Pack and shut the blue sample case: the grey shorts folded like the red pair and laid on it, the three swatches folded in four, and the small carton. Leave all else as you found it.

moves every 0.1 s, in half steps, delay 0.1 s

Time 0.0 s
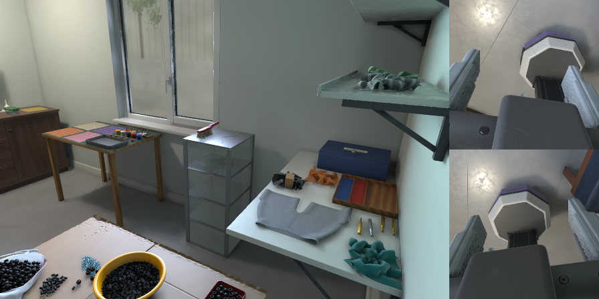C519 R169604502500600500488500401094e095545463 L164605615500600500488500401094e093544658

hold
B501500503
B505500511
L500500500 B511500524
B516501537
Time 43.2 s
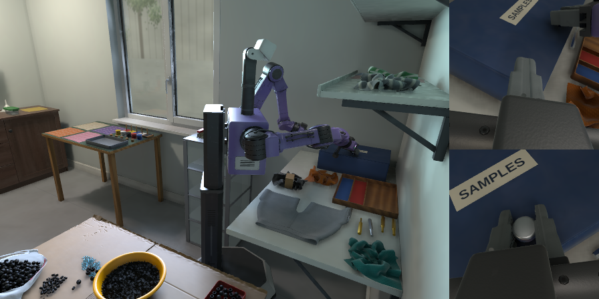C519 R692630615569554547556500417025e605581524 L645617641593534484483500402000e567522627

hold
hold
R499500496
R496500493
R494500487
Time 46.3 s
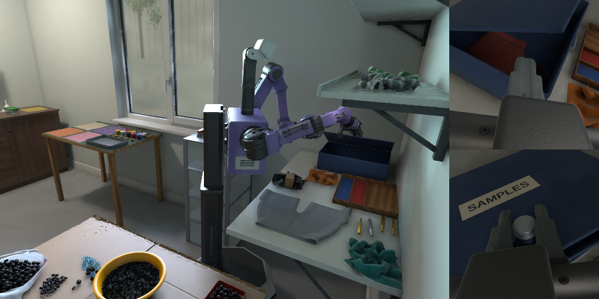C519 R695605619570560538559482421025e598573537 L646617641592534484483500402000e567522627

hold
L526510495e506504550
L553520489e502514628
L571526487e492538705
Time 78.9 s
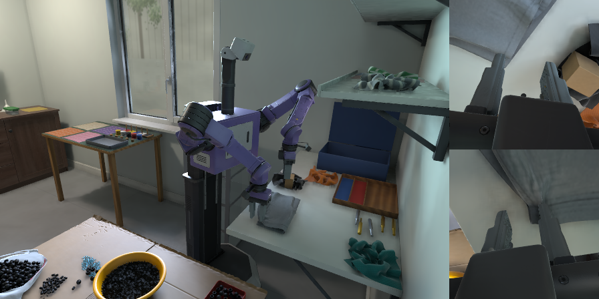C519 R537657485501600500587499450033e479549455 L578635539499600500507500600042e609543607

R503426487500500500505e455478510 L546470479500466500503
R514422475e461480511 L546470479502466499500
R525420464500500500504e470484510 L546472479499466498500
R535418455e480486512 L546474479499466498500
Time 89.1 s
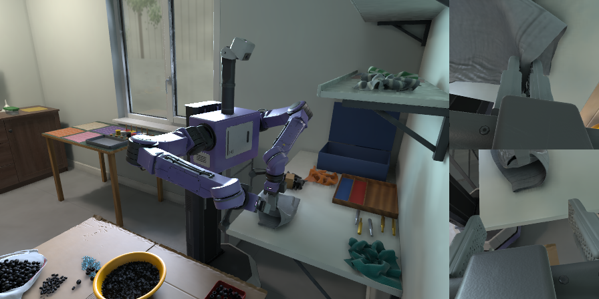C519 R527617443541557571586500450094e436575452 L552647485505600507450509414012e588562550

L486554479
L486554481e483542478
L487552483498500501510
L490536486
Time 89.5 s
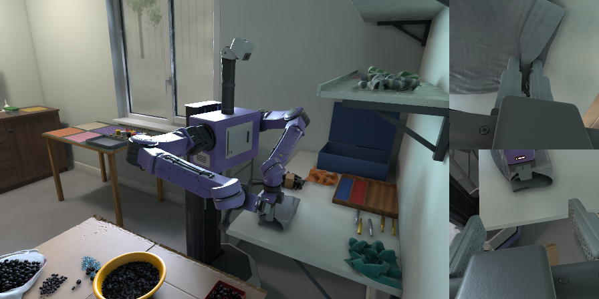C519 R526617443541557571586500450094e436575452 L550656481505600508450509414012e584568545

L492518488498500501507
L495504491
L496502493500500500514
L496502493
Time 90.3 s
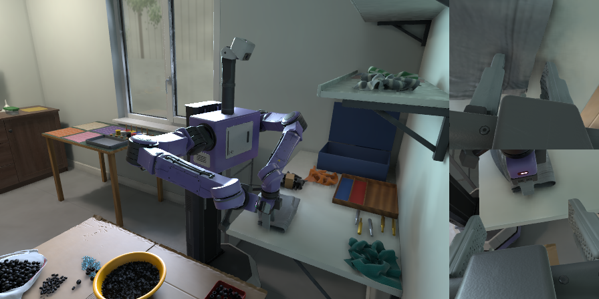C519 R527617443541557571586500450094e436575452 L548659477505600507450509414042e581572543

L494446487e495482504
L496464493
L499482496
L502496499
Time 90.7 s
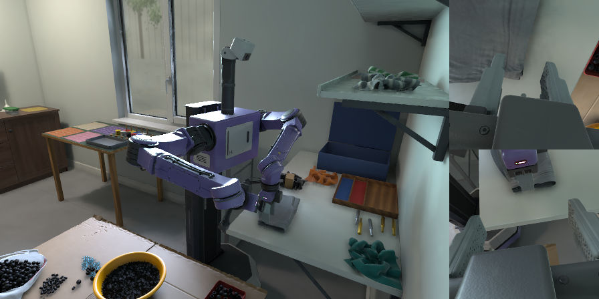C519 R526617443541557571586500450094e436575452 L547651476505600507450508414042e580569543

hold
hold
R504510522489500507492 L511494501499514502500
R507522542477500515483 L521490500495528505500
R512530557468500519500 L532484502494538508500
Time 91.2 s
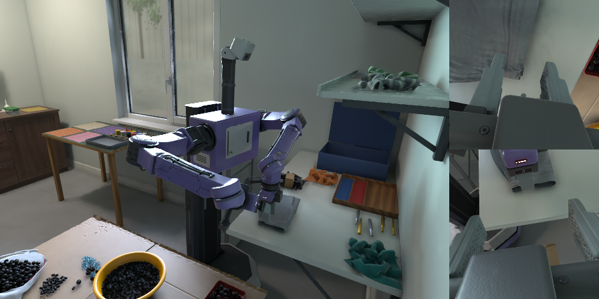C519 R527618443541558570586500450086e436575452 L547650475505600507449508415042e580569543

R512530559466500520491 L532484504492538508500
R512528557468500519500 L532484504492538508500
R511528553468500519492 L530486502492538508500e546510525
R511528553467500517500 L532486502494540508500e544514525
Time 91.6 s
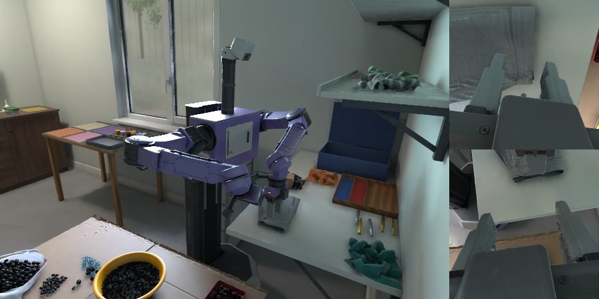C519 R529623453533575557586500450068e433576454 L553648476501600502430502429042e587568547

R511528555467500517491 L532486504494538508500e542516524
R511528555468500519500e519474495 L532484504494538508500e538514525
R509526556468500519491 L530484502492538508500
R511526555468500519500 L530484502494540508500
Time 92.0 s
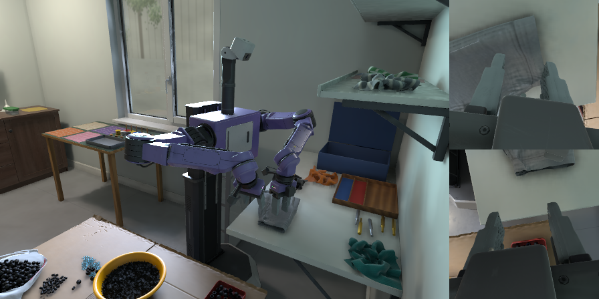C519 R530628462525587543586500449051e434573454 L558645476496600498417496445042e595571552

R511526553467500517500 L530484502494538508500
R514534544466502513500 L530484504494538508500
R518542534466502505500 L530486504492538508500
R523546529467502501500 L530484504492538508500e529522523
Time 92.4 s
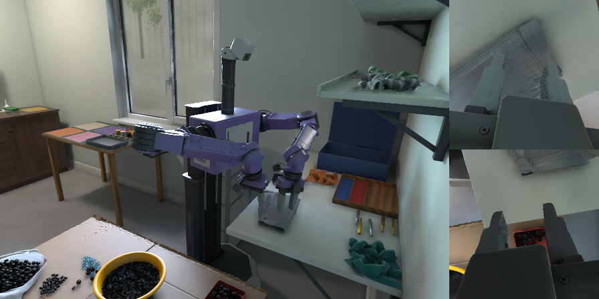C519 R532633472514597521586499449042e443563453 L564642477490599496405489469042e600573556

R524546527468502498497 L530484502492538508500
R524546527466502499500e581456500 L530484504494538508500
R523544525468502496500e584460504 L530486504494538508500
R515530519 L530486504494540508500
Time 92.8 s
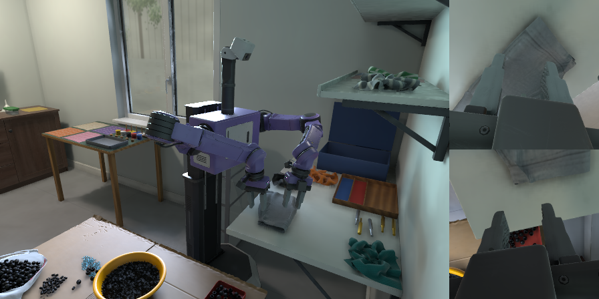C519 R536642477514599501585489449039e455554452 L569639477484598494402483493042e605577560

R507514511491500496500 L530484504492538508500
R501502502498500499500 L530484504494538508500
L528484505494538508500
L528484505494540508500e509522510
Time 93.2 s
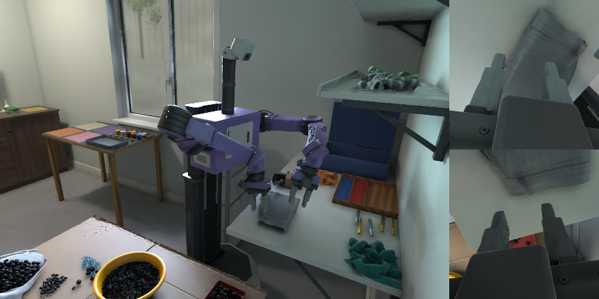C519 R538646479515598491585482451039e463551453 L574637478477597494404478517042e608579562

L531486506492540508500
L530484504492538508500
L528486505494536508500
L519488503495524505500
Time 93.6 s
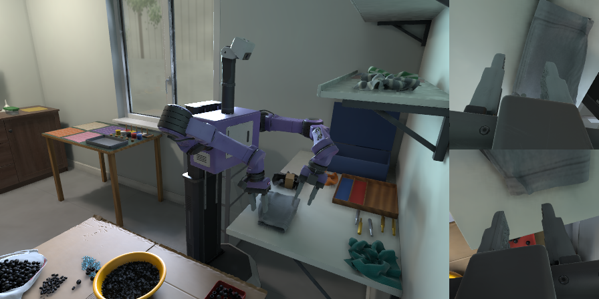C519 R538645479515598491585482451039e463550453 L580634479471596496412475541042e609583564

hold
R500500500
hold
hold
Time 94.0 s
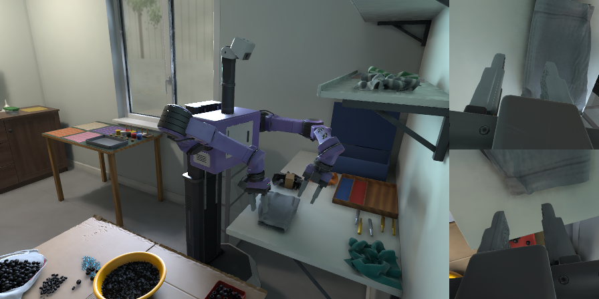C519 R538645479515598491585482451039e463551453 L582632480468595498418474551042e609583564

R504522507
R508546514
R512564520e558516492
R514564519e558522492
R508556514
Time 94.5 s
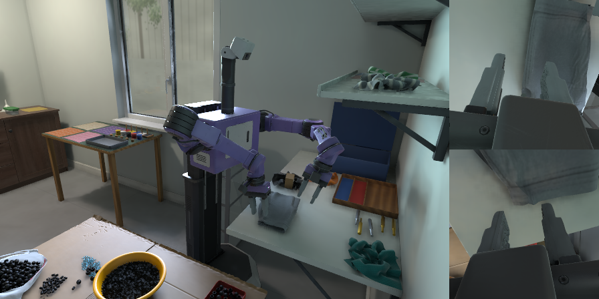C519 R539652481515598491585482451039e470551452 L582632479469595498418474550042e609583564

R504546507
R499532502
R500520500
R500512500
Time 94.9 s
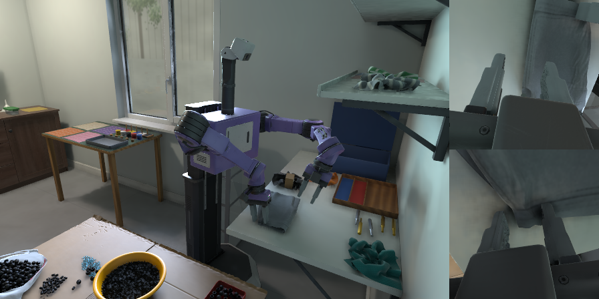C519 R541661483515598491585482451039e477555451 L582632479468595498418474550042e609583564

R500508500500500500492
R504506499499500496500
R507506496496500493488
R511506493493500489500
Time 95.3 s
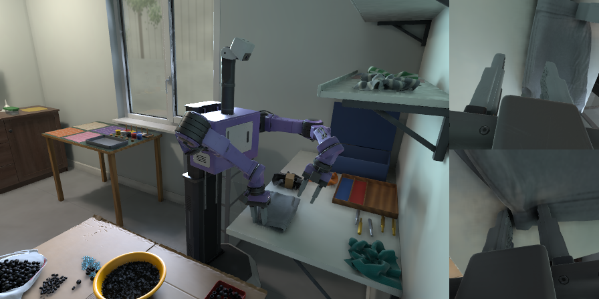C519 R540662483515598491585482451031e477556451 L582632480469595498418474550042e609583564

R511504493492500486492
R514506490491500484500
R512504492491500484493
R514504492491500484500
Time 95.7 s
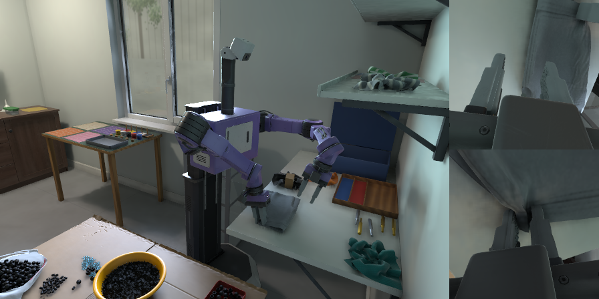C519 R541662482522597487584474452018e477556451 L582632480469595498418474550042e609583564

R513502494492500486497
R511504495495500489500
R507504496496500495497
hold
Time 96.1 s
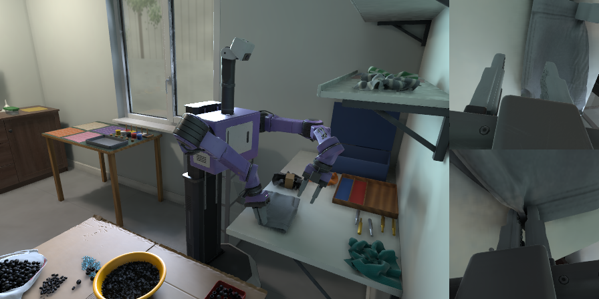C519 R543662481530594482581465453009e476557450 L582632480469595498418474550042e609583564

R502504499500500500500
hold
hold
R499504498500500500490
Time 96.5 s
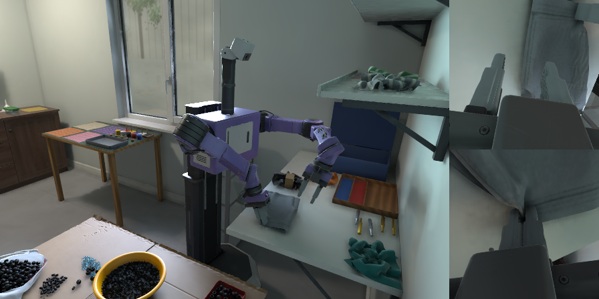C519 R544662481531593482581464453005e476558450 L582632480468595498418474550042e609583564

hold
hold
hold
R498500501492502500500
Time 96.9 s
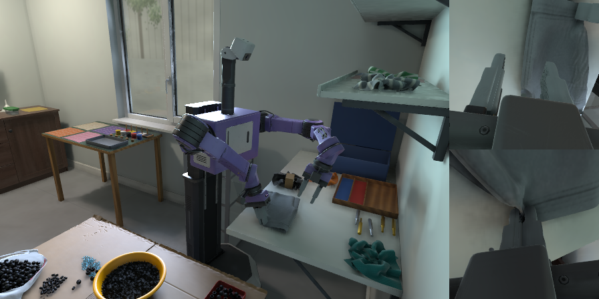C519 R544661481532593482580463453004e475558450 L582632480468595498418474550042e609583564

R498492501481504499500
R498486501475504499500
R498482501475504499500
R498484501481502499500
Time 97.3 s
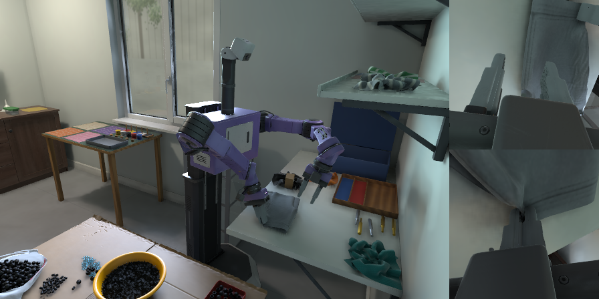C519 R544660481532590472579458456004e480556451 L582633479468595498418474550042e609583564

hold
hold
hold
L480524489504502499497
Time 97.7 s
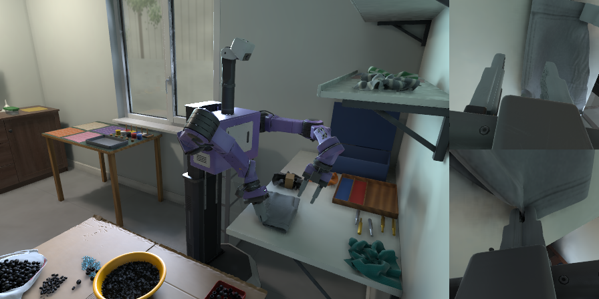C519 R543658481533588466579455458004e484554453 L582632479468595498418474550042e609583564

L463548477508502500500
L446568469510502499500
L445570465510502499495
L445570467510502499500e442536448
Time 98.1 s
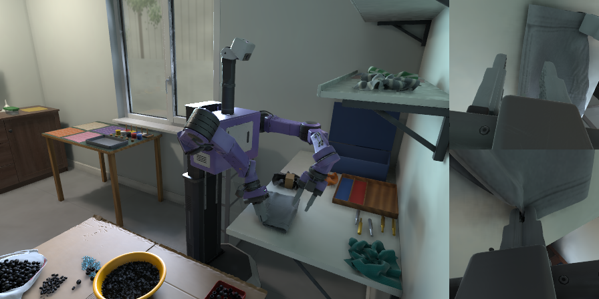C519 R543658481532588466579455458004e484554453 L576640476469595502418472550034e605586559

Re497506497 L446572471510502499500e438540449
L451576474e443544460
L459578478
L475560486
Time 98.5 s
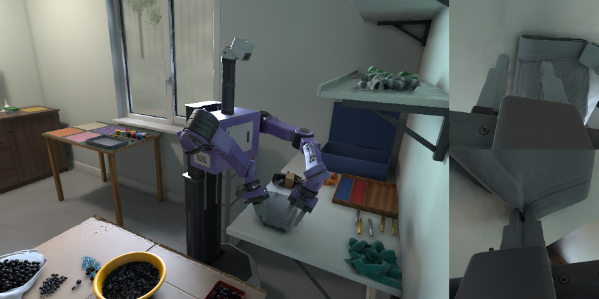C519 R543658481532588466579455458004e484554453 L567654470469595508419469549034e594592549

L490538494
L500522500
L500514500500500500492
L497510503501500502500
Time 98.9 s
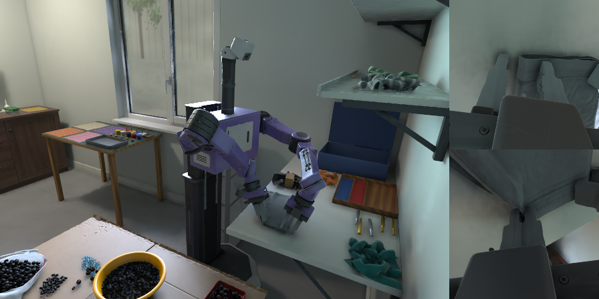C519 R544658481532588466579455458004e484554453 L565661469469595508419469549034e590596547

L493508504501500504491
L489506505504500505500
L489504505504500505492
L486504508504500507500
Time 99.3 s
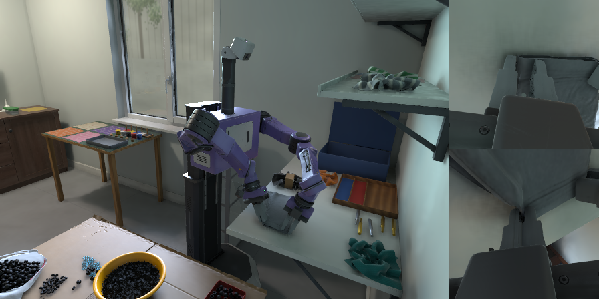C519 R544658481532588466579455458004e484554453 L564661470467594509419467549010e590597547

L488502508505500509500
hold
L495502504
L497502503501500502497
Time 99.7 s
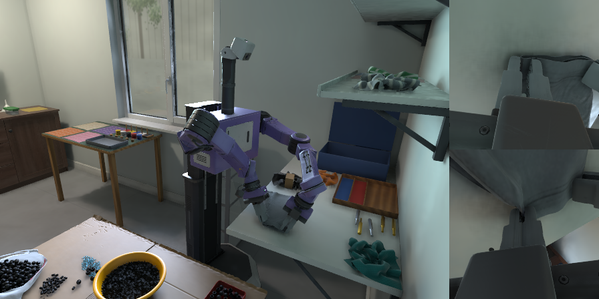C519 R544658481532588466579455458004e484554453 L562661470464593511421463548011e590598547

R500500500
hold
hold
L500500500500500500495
hold
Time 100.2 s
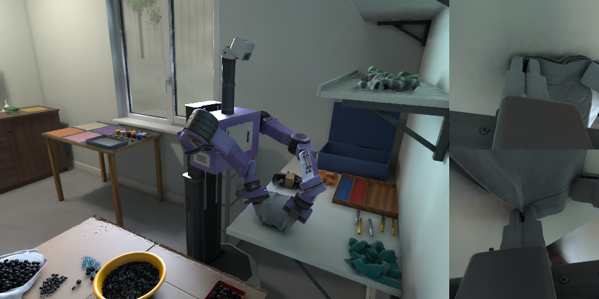C519 R543658481532588466579455458004e484554453 L562662471463592511421463548006e590598547

hold
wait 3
R504488501497500503500 L504486501495500504500
R507478502492498508500 L509472502489500507500
R511468503491498511500 L511458503484500509500
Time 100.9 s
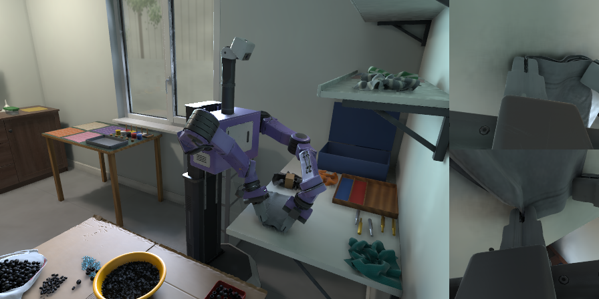C519 R544658481532588466579455458004e484554453 L562661471463592511421463549003e590598547

R514466505489498511500 L512456505484502509500e544496531
R513466503489500511500 L511456503484502509500
R511466501489498511500 L509458502484502511500
R511468501491498511500 L511458501484502511500
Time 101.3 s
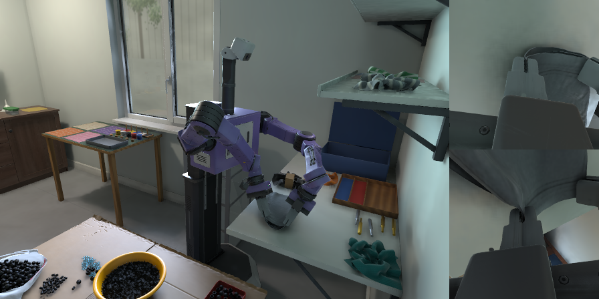C519 R546652482527588460582458462004e488548458 L564654471458591502423464553003e598596553

R511468501491498511500 L511460503486502510500
R507478502 L509470502489500507500
L502486501495500504500
hold
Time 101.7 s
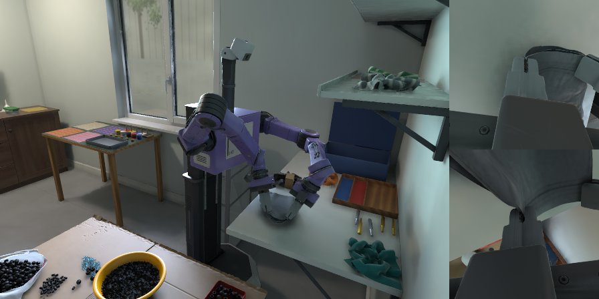C519 R547647482521587455585461465004e491543463 L566647472453588494426464557003e603595558

hold
hold
hold
R504478501488498503500e513486515 L506478500492502508500
